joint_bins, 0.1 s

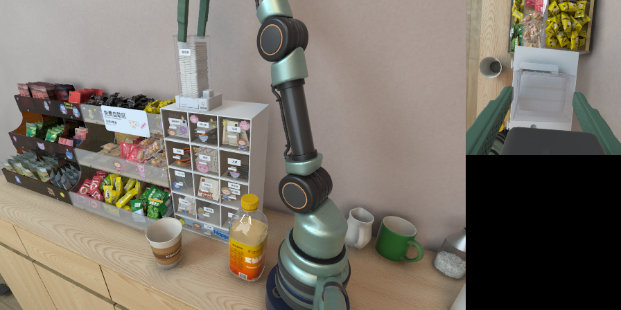R joints 23 12 30 122 -23, 337 -142 1407, 24 -10 -96, 0 -99 10, 70. Camera 16 375 1389, 35 -83 -43, -92 -39 0

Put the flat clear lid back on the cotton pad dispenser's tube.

128 128 128 128 128 255
